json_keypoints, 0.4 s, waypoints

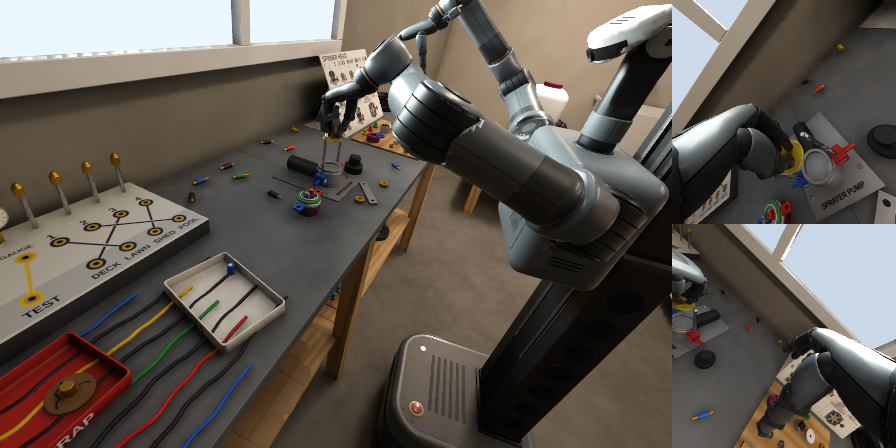R 479 -356 295, 0 0 -100, 100 0 0, 96, tips 17 -13 122, 29 106 123, 6 107 125, -18 107 121. L 588 -74 154, 2 14 -99, -99 15 0, 5, tips 17 -38 123, 25 -58 124, 6 -60 124, -14 -43 56. Base. Camera 365 735 442, 18 -80 -57, -94 -30 13
{"right": {"points": [478.9, -355.6, 414.7, 420.8, -355.6, 294.8, 536.8, -355.5, 294.7], "thumb": [16.8, -12.7, 121.9], "index": [29.1, 106.0, 123.5], "middle": [5.6, 107.0, 124.6], "ring": [-18.0, 106.8, 121.1]}, "left": {"points": [585.6, -91.3, 273.1, 576.0, -72.6, 154.3, 600.5, -76.3, 154.3], "thumb": [16.7, -37.6, 123.3], "index": [24.5, -58.1, 124.3], "middle": [5.6, -59.5, 124.3], "ring": [-13.6, -43.4, 56.1]}, "base": [0.0, 0.0, 0.000]}

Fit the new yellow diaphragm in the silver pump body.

{"right": {"points": [478.9, -355.5, 414.8, 420.9, -355.4, 294.8, 536.9, -355.4, 294.7]}, "left": {"points": [585.5, -90.0, 211.2, 578.4, -72.9, 92.2, 598.1, -76.0, 92.3], "thumb": [17.7, -47.1, 120.6], "index": [24.6, -53.8, 123.3], "middle": [5.6, -54.3, 122.5], "ring": [-13.4, -42.8, 56.5]}, "base": [0.0, 0.0, 0.001]}
